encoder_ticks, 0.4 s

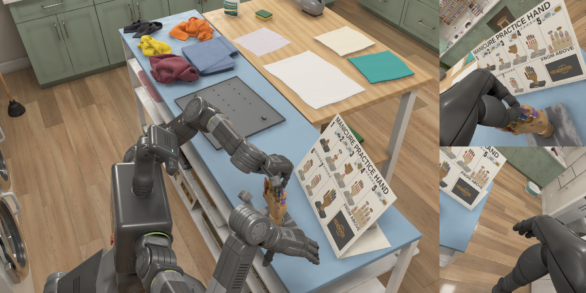R joints 157 69 -87 94 -82 108 -154, 412 -401 322, 0 0 -100, 100 0 0, 96, tips 15 -12 123, 21 106 124, 4 106 125, -13 107 122, -28 104 102. L joints 146 -10 -91 67 89 -103 91, 499 -115 261, 9 4 -100, -93 -35 -10, 0, tips 16 -39 125, 17 -51 125, 6 -45 62, -10 -43 56, -22 -42 51. Torso joints 144. Base. Camera 146 -986 1296, 14 72 -68, 97 -24 -5
3833,2834,1061,3118,1111,3281,300,96,15,-12,123,21,106,124,4,106,125,-13,107,122,-28,104,102,3706,1937,1017,2806,3059,874,3086,0,16,-39,125,17,-51,125,6,-45,62,-10,-43,56,-22,-42,51,144,0,0,2048

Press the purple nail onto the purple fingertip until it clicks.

3832,2833,1060,3116,1110,3280,299,96,15,-12,123,21,106,124,4,106,125,-13,107,122,-28,104,102,3697,1940,1017,2814,3058,878,3094,1,19,-54,120,18,-45,122,6,-45,62,-10,-43,55,-22,-42,51,144,0,0,2048
